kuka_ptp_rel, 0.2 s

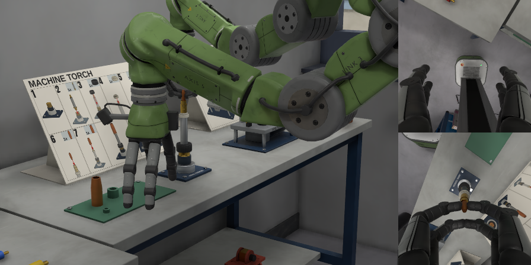R joints 43 28 24 60 122 146 71, 473 -560 1008, 1 0 -100, 99 13 1, 5, tips 18 -10 130, 18 11 130, -18 4 130, -18 -6 130. L joints -18 -44 80 75 123 144 -129, 375 100 987, 0 0 -100, 0 -100 0, 126, tips 18 74 147, 18 -74 147, -18 -74 147, -18 74 147. Torso joints 814. Base. Camera 64 1147 1363, 20 -95 -25, -98 -21 -1

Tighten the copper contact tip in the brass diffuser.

R: PTP_REL {A1 0.47, A2 -0.16, A3 -2.54, A4 4.05, A5 -2.91, A6 3.64, A7 21.87}
R: GRIP(0.0)
